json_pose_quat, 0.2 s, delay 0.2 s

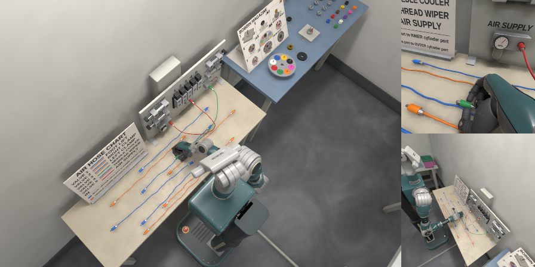R 404 -107 -3, 2 53 -85, 100 -4 -1, 6, tips 18 30 105, 19 57 108, 6 43 74, -10 40 66, -22 39 60. Base. Camera -30 269 1702, 23 -31 -92, -73 -68 4
{"arm": {"position": [0.404, -0.107, -0.003], "rotation": [0.194, -0.695, -0.664, -0.198], "gripper": 0.006, "thumb": [0.018, 0.030, 0.105], "index": [0.019, 0.057, 0.108], "middle": [0.006, 0.043, 0.074], "ring": [-0.010, 0.040, 0.066], "little": [-0.022, 0.039, 0.060]}, "base": [0.000, 0.000, 0.000]}

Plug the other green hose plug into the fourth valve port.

{"arm": {"position": [0.404, -0.106, -0.004], "rotation": [0.194, -0.694, -0.665, -0.197], "gripper": 0.004, "thumb": [0.018, 0.032, 0.106], "index": [0.019, 0.052, 0.107], "ring": [-0.010, 0.040, 0.065], "little": [-0.021, 0.039, 0.060]}}
